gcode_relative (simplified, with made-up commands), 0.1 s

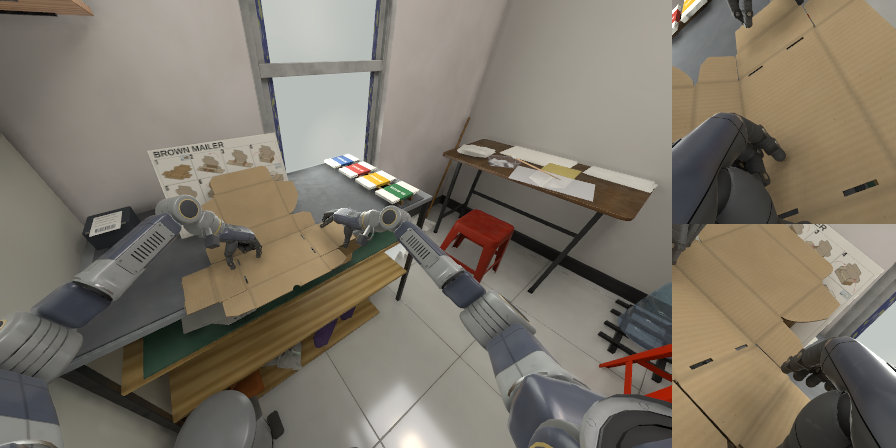R 697 -68 852, 29 33 -90, 60 67 44, 91, tips 15 -8 124, 21 98 127, 4 98 125, -12 98 122, -28 96 107. L 614 210 847, -5 7 -100, -58 81 9, 42, tips 15 -8 125, 15 -85 126, 6 -44 74, -10 -40 66, -21 -39 60. Base. Camera 119 -9 1352, 78 -9 -62, -11 -99 0

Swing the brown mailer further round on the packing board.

T1 G91 G1 X-1.4 Y-0.9 Z6.5 A0.0 B0.0 C0.0 S82.3
T1 M100 (index) 0.0 -1.2 0.8
T1 M100 (middle) 0.0 -3.0 0.0
T1 M100 (ring) 0.0 -3.1 0.1
T1 M100 (little) 0.0 -2.8 0.4
T2 G91 G1 X0.0 Y0.0 Z0.0 A0.0 B0.0 C0.0 S40.7
